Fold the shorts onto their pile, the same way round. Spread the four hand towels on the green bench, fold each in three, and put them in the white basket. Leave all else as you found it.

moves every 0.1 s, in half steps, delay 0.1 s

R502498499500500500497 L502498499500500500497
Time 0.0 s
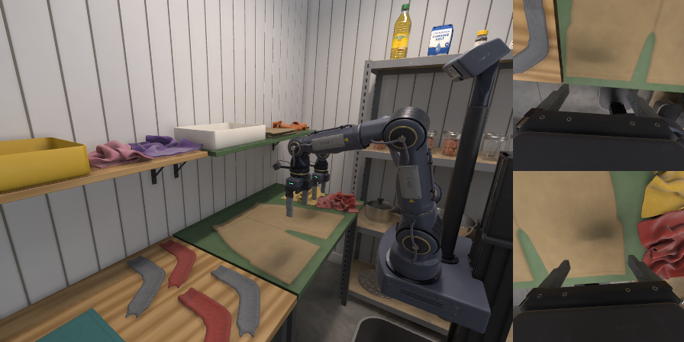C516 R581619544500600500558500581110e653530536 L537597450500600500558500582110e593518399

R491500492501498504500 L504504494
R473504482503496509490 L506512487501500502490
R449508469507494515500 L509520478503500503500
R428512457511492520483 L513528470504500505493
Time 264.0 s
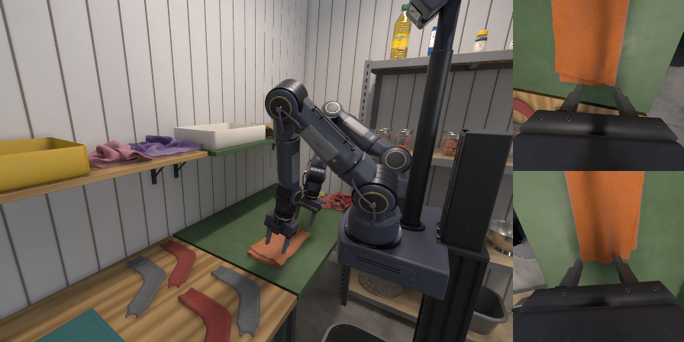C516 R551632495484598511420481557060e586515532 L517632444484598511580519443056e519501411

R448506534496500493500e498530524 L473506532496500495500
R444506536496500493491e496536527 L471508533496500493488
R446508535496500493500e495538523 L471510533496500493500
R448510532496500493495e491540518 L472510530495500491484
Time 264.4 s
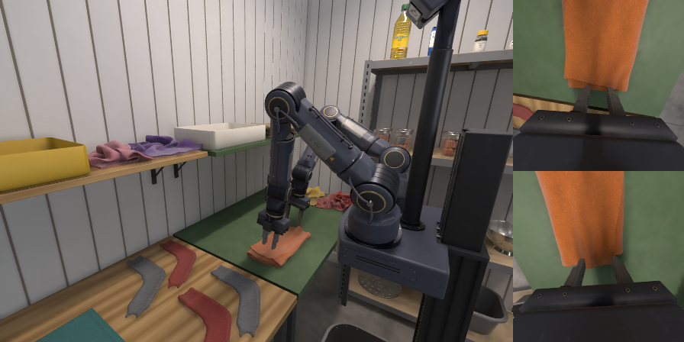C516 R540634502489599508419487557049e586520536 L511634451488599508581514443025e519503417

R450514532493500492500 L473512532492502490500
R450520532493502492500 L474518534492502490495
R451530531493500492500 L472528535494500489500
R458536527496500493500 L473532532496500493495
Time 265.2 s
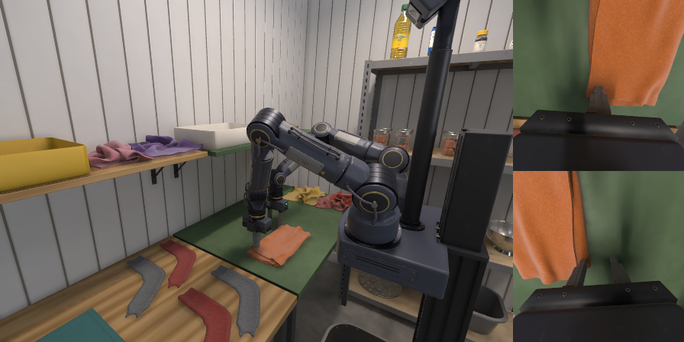C516 R522645513500600499419501558044e579540540 L500644463500600500581500442000e507521419

hold
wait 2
R502500499
L502500499
R502502499
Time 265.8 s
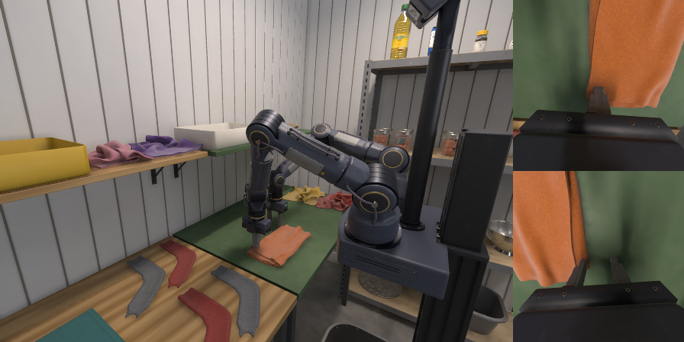C516 R522645513500600499419500558044e579540540 L500644463500600500581500442000e507521419

L502502499
R502502499
hold
R502500499 L502500499
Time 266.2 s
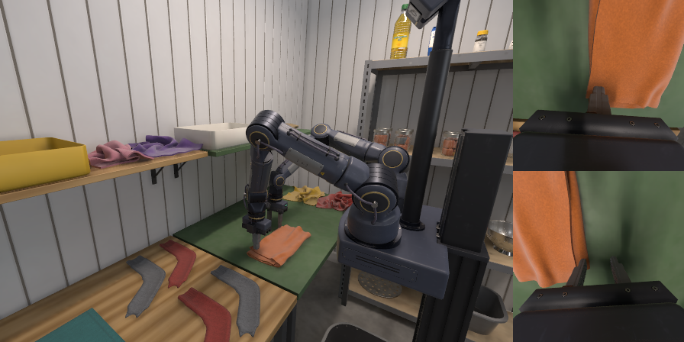C516 R522646513500600499419500558044e579540540 L500645463500600500581500442000e507522419

R502500499 L502502499
hold
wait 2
R502502499 L502500499
R502504499 L502504499
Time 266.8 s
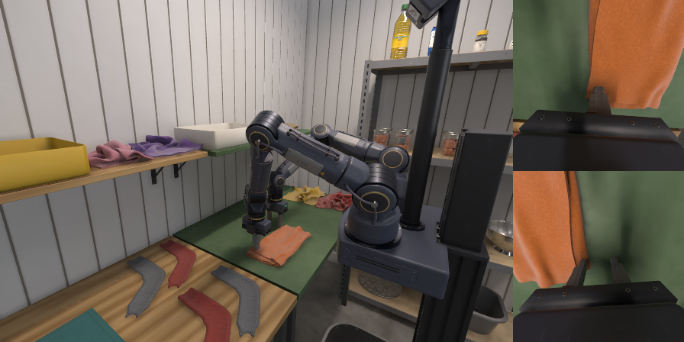C516 R522646513500600499419500558044e579540540 L500645463500600500581500442000e506522419

R502508499 L502508499
R502508499 L502508499
R502508499 L502506499
L502504499
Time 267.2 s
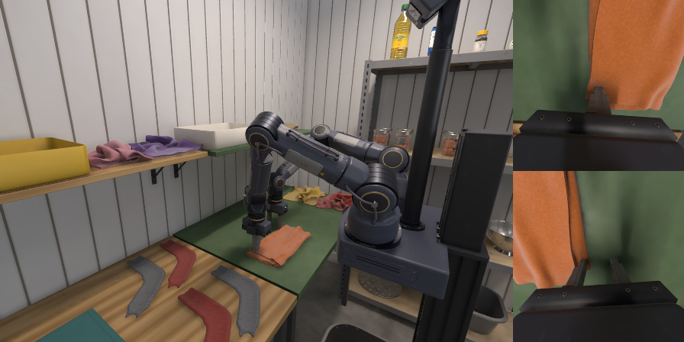C516 R522648513500600499419500558044e579541540 L500646463500600500581500442000e506523420

hold
R502500499 L502500499
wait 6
L501500497
L500500494
